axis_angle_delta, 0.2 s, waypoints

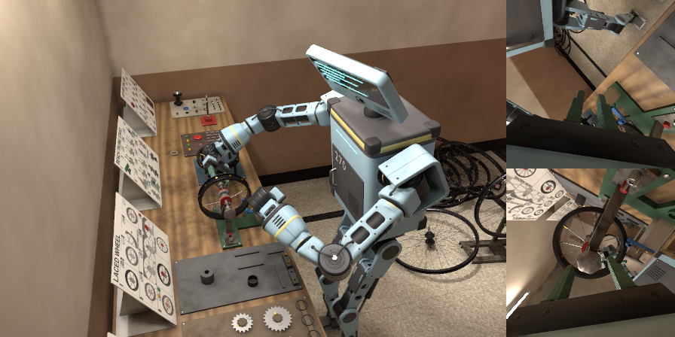R 520 -259 155, 1 100 0, -78 1 -62, 60. L 348 -20 172, -44 -59 -68, 76 15 -63, 23. Base. Camera 711 1093 1166, -20 -79 -58, -97 25 -1

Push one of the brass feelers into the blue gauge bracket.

right position: -1.8 -1.9 0.7; rotation: 1.00 0.06 0.01 0.5
left position: 0.0 2.3 -1.5; rotation: 0.82 0.54 0.20 12.4
base: 0.0 0.0 0.0
